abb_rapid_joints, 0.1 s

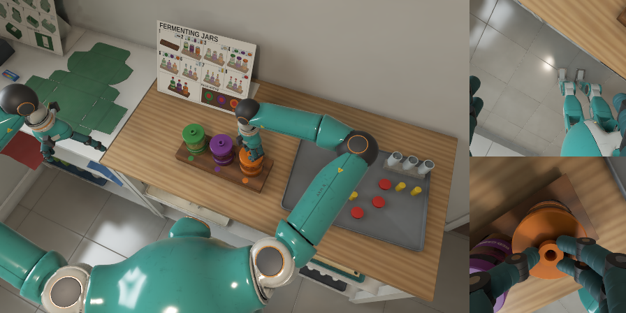R joints 103 74 -87 112 -76 81 29, 422 -228 150, 0 0 -100, -87 -49 0, 15, tips 0 -16 145, 12 16 147, -12 15 146. L joints 113 80 -69 102 -63 108 -38, 397 272 341, 0 0 -100, 0 -100 0, 126, tips 0 75 145, 12 -74 147, -12 -74 147. Torso joints 480. Base. Camera -73 -181 1088, 46 1 -89, -11 -99 -7
T_ROB_R: MoveAbsJ [103.2,73.8,-87.3,112.4,-76.0,80.9,28.9], vmax, fine, tool0;
T_ROB_R: g_MoveTo 14.6;
T_ROB_R: Set_thumb [0.0,-15.8,145.1];
T_ROB_R: Set_index [11.5,16.4,146.6];
T_ROB_R: Set_middle [-11.5,15.4,146.5];
T_ROB_L: MoveAbsJ [112.7,80.3,-68.8,101.9,-62.7,108.5,-37.8], vmax, fine, tool0;
T_ROB_L: g_MoveTo 126.1;
T_ROB_L: Set_thumb [0.0,75.1,145.5];
T_ROB_L: Set_index [11.5,-74.0,146.6];
T_ROB_L: Set_middle [-11.5,-74.0,146.6];
Set_torso [480.4];
Set_base [0.0,0.0,0.0];

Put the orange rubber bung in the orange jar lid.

T_ROB_R: g_MoveTo 0.0;
T_ROB_R: Set_thumb [0.0,-13.8,144.1];
T_ROB_R: Set_index [11.5,13.4,145.6];
T_ROB_R: Set_middle [-11.5,14.4,146.5];
Set_base [-0.1,0.0,0.0];
